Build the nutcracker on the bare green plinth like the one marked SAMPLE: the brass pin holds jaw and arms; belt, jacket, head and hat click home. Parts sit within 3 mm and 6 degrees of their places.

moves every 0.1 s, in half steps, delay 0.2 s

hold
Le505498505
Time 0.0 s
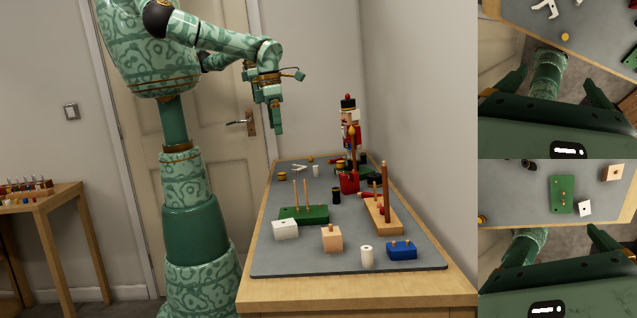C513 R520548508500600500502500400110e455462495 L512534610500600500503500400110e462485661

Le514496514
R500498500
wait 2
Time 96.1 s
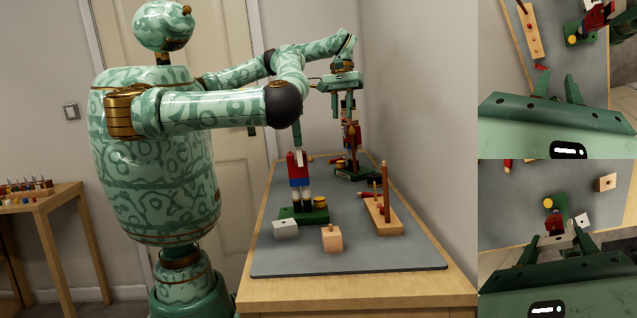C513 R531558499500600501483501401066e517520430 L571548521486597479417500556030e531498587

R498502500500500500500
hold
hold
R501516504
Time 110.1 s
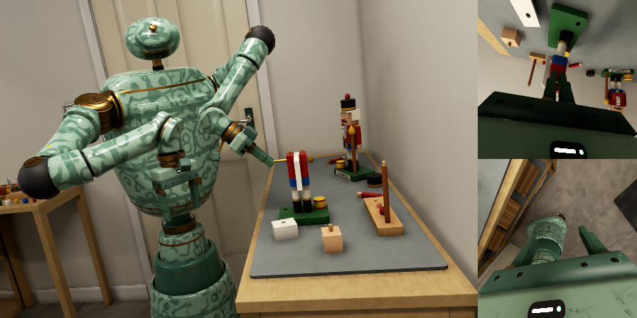C513 R450585468499600501428500430081e386541438 L513571502569572487518500598017e519482540

hold
L496498503
L474490505
L455478510498498500500e473480492
L466464521489488506500
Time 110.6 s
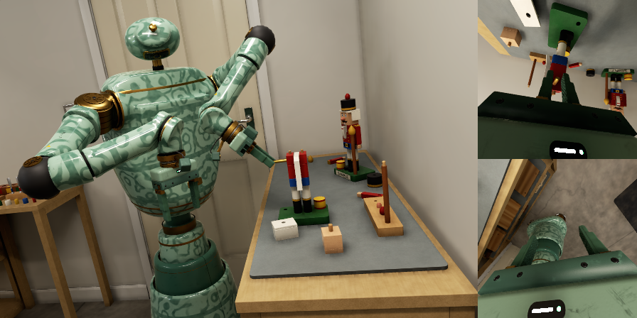C513 R450585468499600501428500430081e386541438 L513571502569572487518500598018e517481540

L500458528480476515527
L551464532471462522500
L589474529463450527500
L600484525462444529500
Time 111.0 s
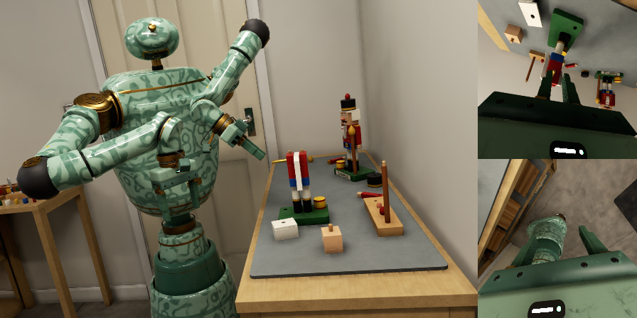C513 R450585468499600501428500430081e386541438 L509563507565575488506512599045e521474548

L594490522463444527500
L587498519465442527500
L583506519467440527500
L579518518469438526500
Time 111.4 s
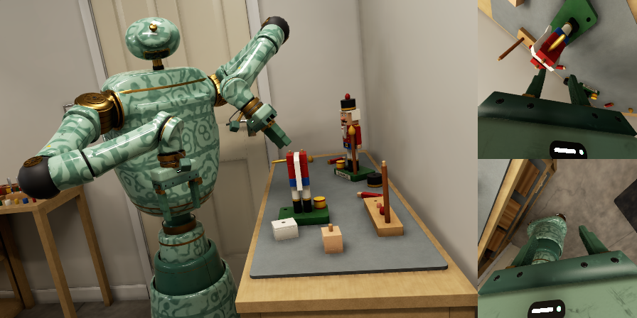C513 R450585468499600501428500430081e386541438 L530560511553584490462534586045e539476569

L575526516473436526500
L571536515475436526500
L565542516477436525500e534560546
L563550516481434523500e531566536
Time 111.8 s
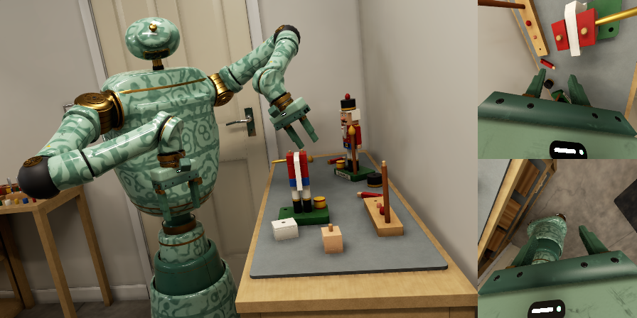C513 R450585468499600501428500430081e386541438 L547565515539592493422537550045e547484582

L560556514483434524500
L560558512485434524500
L560560514487432522500
L565564518491432521500
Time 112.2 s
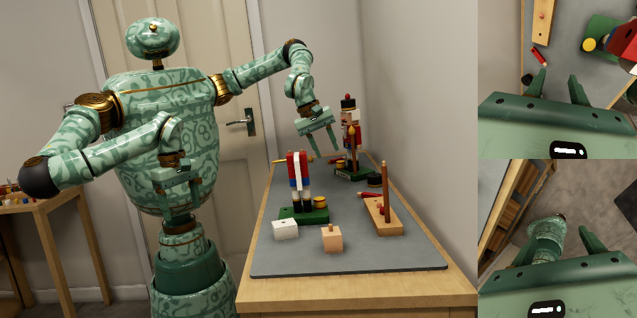C513 R450585468499600501428500430081e386541438 L560576518524597496403524501045e552497588

L569570517493432521500
L575576516497434521500
L573578515498440518500
L554568513500458512500
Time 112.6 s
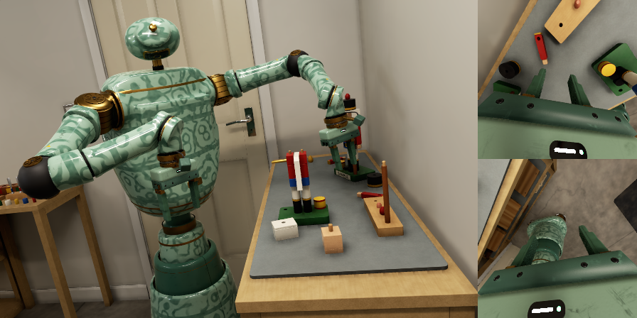C513 R450585468499600501428500430081e386541438 L574591521509600499413507452045e554508585

L531554508499476506500
L512528502500490502500
L502508500
L498498498500500498500
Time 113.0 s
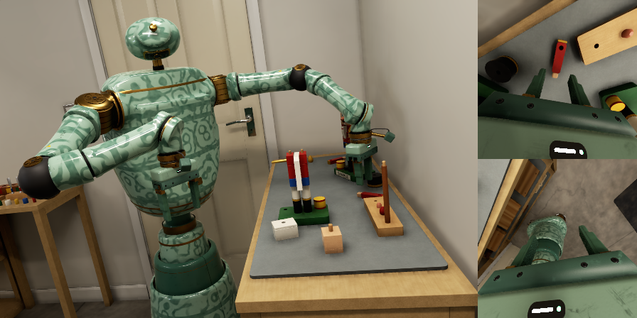C513 R451585468499600501428500430081e386541438 L584604524500600500429500430045e553516581

L498498500
hold
hold
hold
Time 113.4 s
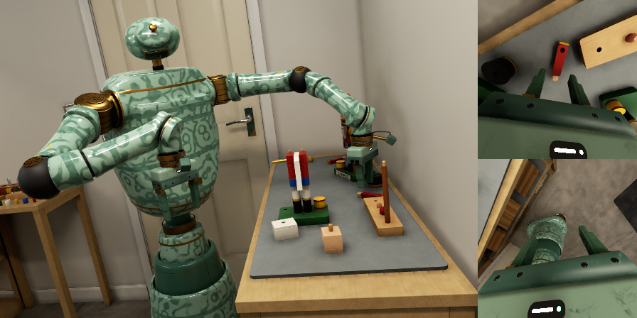C513 R450585468499600501428500430081e386541438 L585605524500600500430500429045e553517581

L500516500
L500532502
L498538502498502502500
L498534500
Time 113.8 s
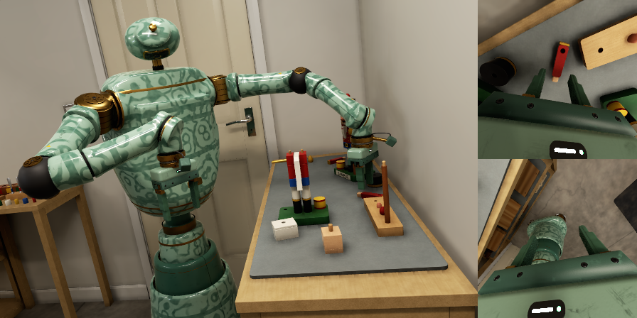C513 R450585468499600501428500430081e386541438 L585608524500600500430500429045e553520580

L498530498e496514484
L500524500500500498500e496510486
L500514500
hold
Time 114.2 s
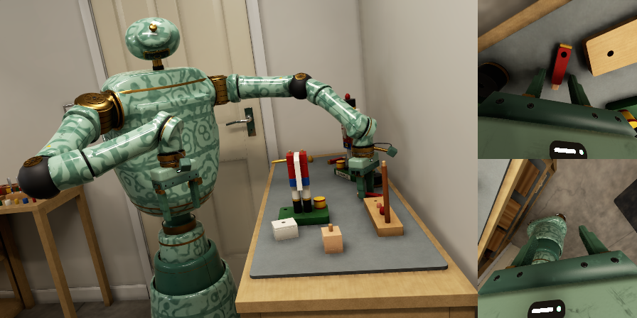C513 R450585468499600501428500430081e386541438 L585615524500600500429499429045e552523578

hold
L500498500500500500460
L500498500500500500460
L498498500500500500460
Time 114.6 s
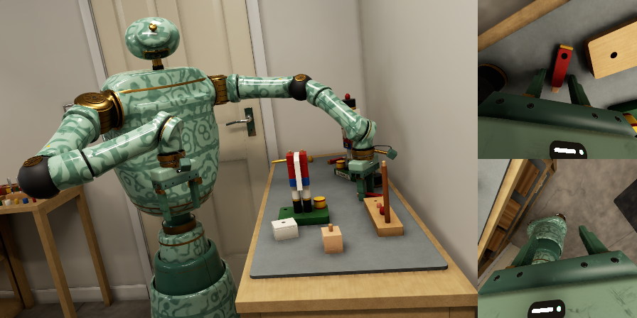C513 R450585468499600501428500430081e386541438 L585616524500600500429500429043e552524577

L498498500500500500481
hold
hold
R523480505503490490461 L496476497500506502500
R548460510505478479500 L489450489499514504500
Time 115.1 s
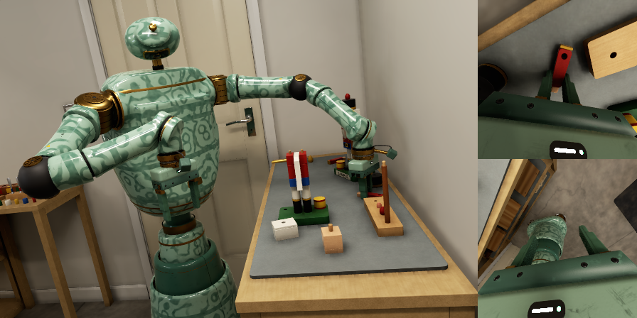C513 R450585468499600501428500430081e386541438 L585615524500600500429500429019e552524577

R566446513508462467500 L472426471497528506500
R573440517508452457500e510534511 L454416456495544509500
R573440517505448449500 L442414443491556511500
R570442513501450445500 L439418439490562513500
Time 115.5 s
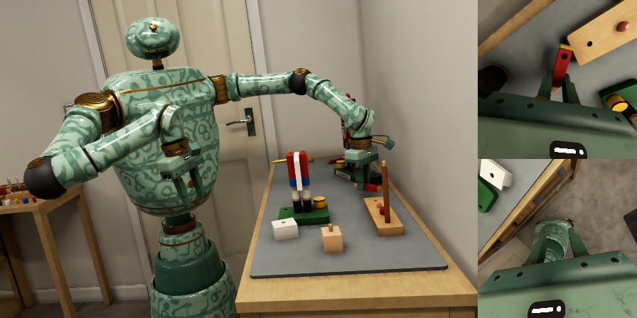C513 R463574470520597509450518415042e389544439 L579602518495600498417495445019e553517579

R568444513497452444500 L441422439488566514500
R566444513493454444500 L442426443484568514500e493480475
R566442513486456441500e523564539 L444430445482568515500
R569440515484458440500e532566546 L446430447480566513500
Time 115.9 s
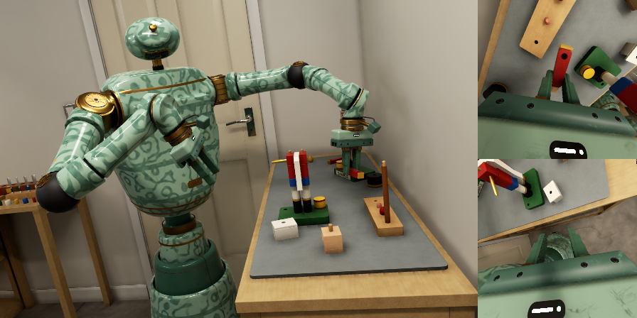C513 R478562473552583520493528404042e391555444 L567585505484598493402483491019e552512575

R575436516482462440500e547564550 L445432449479566511500
R579436518480468442500 L443432449477564509500
R569456517484478456500 L437436452473564510500
R555478517488488471500 L425442455471564508500
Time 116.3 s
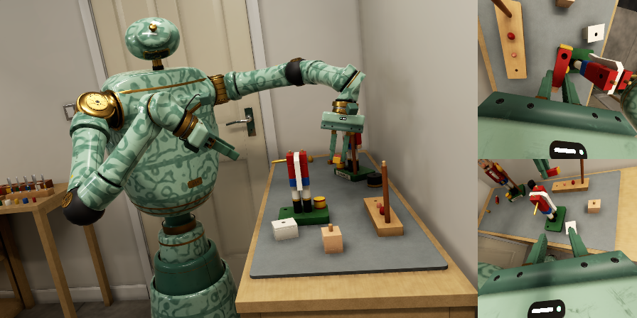C513 R494549476576559529529510405042e401567453 L555570494471595489411478541019e549510569

R532490510494496485500 L410450462471562508500
L397458467469560506500
L388472479471554506500e500506498
R498500502 L390484488473546506500e502510502
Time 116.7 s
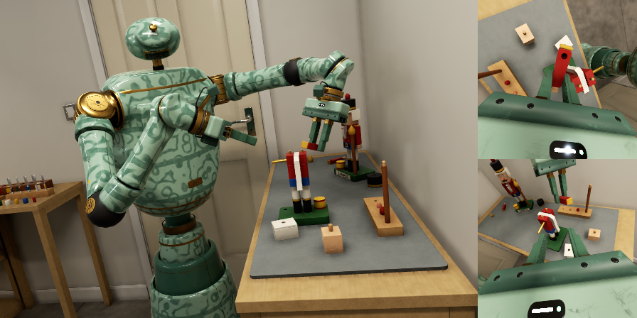C513 R501546478581550530535501406042e407571458 L537560485460590485441487580019e548510565

L411494496480534505500e500512502
L437498498486520504500
L466498499
L488500502498502500500
